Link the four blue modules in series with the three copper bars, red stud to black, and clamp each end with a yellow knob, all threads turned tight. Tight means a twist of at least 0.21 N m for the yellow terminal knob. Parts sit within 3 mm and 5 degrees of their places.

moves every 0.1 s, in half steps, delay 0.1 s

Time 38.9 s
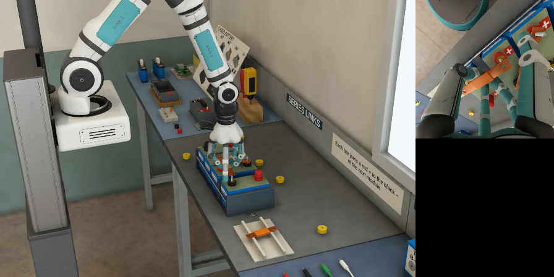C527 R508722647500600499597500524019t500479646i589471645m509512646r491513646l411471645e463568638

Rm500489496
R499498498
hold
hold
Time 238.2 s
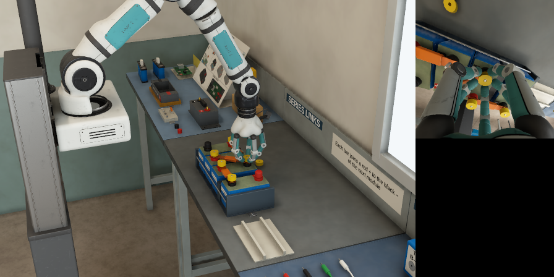C527 R525724665501600500487500401030t500477646i522493646m513519646r487518646l478493646e470577647

R499498498500392500500i502499500
R499498498500392500500t500499500r499501500
R499498498500394500500
R499500498500394500500m501501501
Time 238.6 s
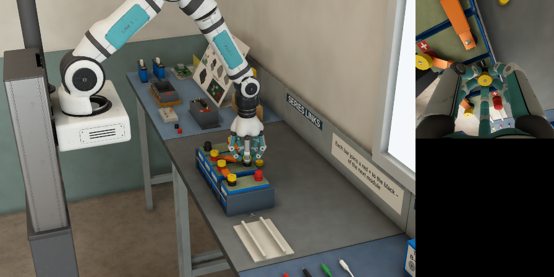C527 R525724664500600500562500422032t500476646i524492647m514519646r486520647l477492647e471577647

R499498498500394500500
R499498498500392500500i499500500
R499498498500392500500
R499498498500394500500
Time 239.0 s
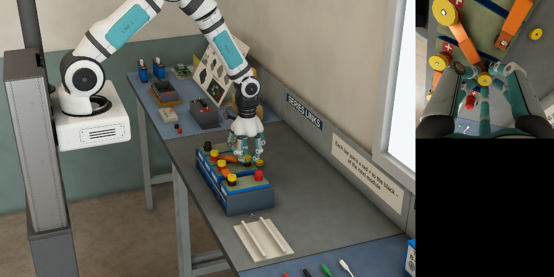C527 R525724664500600500599500490034t500475646i524492647m515520647r485520647l477492647e471577647

R499498498500394500500
R499498498500392500500
R499498498500392500500
R499498498500394500500
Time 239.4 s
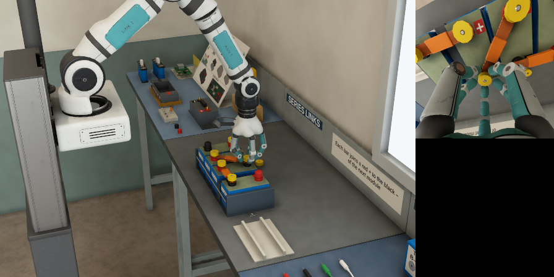C527 R525724664500600500577500564034t500475646i523492647m515520647r485520647l477492647e471577647

R499498498500394500500
R498498499500394500500
R498498499501392498500
R499498498501392498500
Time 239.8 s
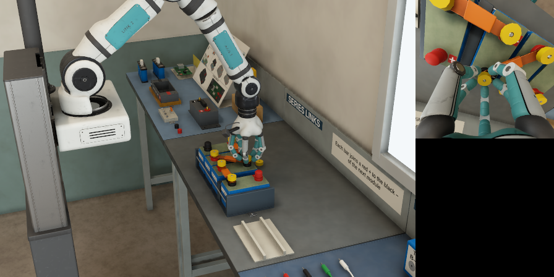C527 R525724665500600500509500600034t500475646i523492647m515520647r485520647l477492647e471577647

R499498498500394500500
R501498498500394500500
R501500498500392500500
R499500498500392500500m499499500r500499500l501500500
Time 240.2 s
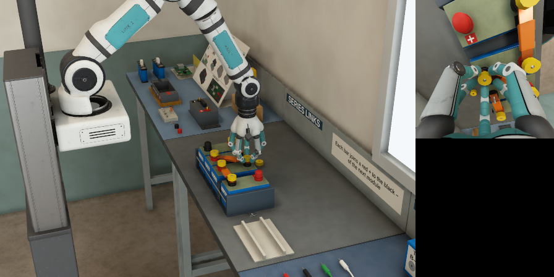C527 R525724665500600500435500576034t500475646i523492647m515520647r485520647l477492647e471577647

R497498497500394500500t500504500i496501500m497496500r503496500l504501500
R497498497500394500500i495502500l505502500
R499498498501420498500t500505500m496495500r503496500l505502500
R499498498501464498500t500505500i495502500m496495500r503495500l505502500
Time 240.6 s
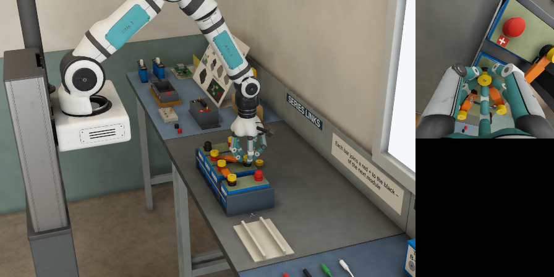C527 R525724664500600500400500508027t500478646i520493647m513517647r487517647l480493647e471577647

R499498498500492500500t500499500i495502500m496495500r502497500l505502500
Rt500503498i495501497m497495497r504495497l506502497
Rt500508495i489503493m493490492r508490492l512504492
R499500498500528500500t500514493i483505489m490485488r512485489l518506488
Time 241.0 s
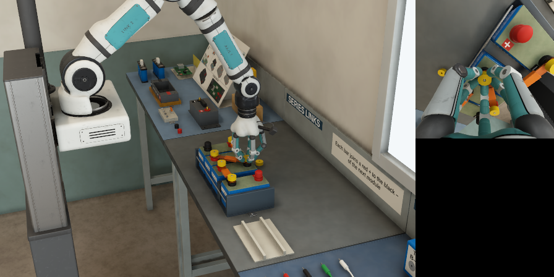C527 R525724664500600500400500500023t500479647i519494647m511515648r488515647l482494648e471577647

R501498498500572500500m490485489l518507489
R499496498500600500500t500512494r510486490l517506490
R499496498500606500500i484506490r509485490
R499496498500608500500i484507490m489486490r508484490l518504490
